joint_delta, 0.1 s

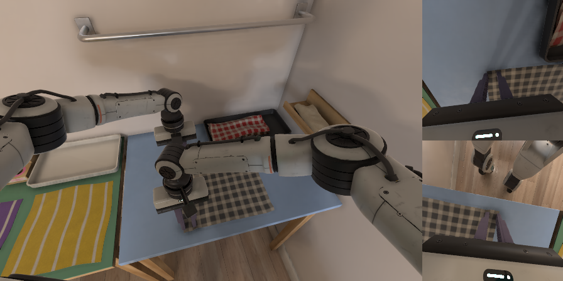R joints 76 -12 -109 73 90 -76 62, 324 105 15, -16 -7 -99, -41 91 0, 20. L joints 76 23 -102 57 97 -74 -123, 533 176 15, -15 -7 -99, 40 -91 0, 25. Torso joints 386. Base. Head 8 48. Camera 147 11 593, 66 9 -74, 14 -99 0

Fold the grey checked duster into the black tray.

R496499499494501499496499 L496497500492502500495495 B500500500
